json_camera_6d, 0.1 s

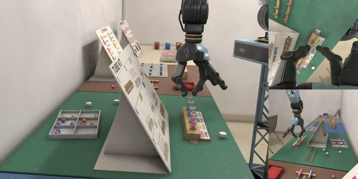R 203 3 1120, -1 96 28, 95 -8 32, 17, tips 0 -21 176, 30 124 158, 0 19 178, -30 125 157. Base. Camera 402, 1 -96 -27
{"arm": {"position": [0.203, 0.003, 1.120], "rotation": [-0.326, -0.270, 0.906, 0.945, -0.079, 0.317], "gripper": 0.017, "thumb": [0.000, -0.021, 0.176], "index": [0.030, 0.124, 0.158], "middle": [0.000, 0.019, 0.178], "ring": [-0.030, 0.125, 0.157]}, "base": [0.000, 0.000, 0.000]}

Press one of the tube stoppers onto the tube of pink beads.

{"arm": {"position": [0.208, -0.013, 1.107], "rotation": [-0.330, -0.270, 0.904, 0.944, -0.079, 0.321], "gripper": 0.028, "thumb": [0.000, -0.026, 0.176], "index": [0.030, 0.124, 0.157], "middle": [0.000, 0.024, 0.178], "ring": [-0.030, 0.124, 0.157]}, "base": [0.000, 0.000, 0.000]}
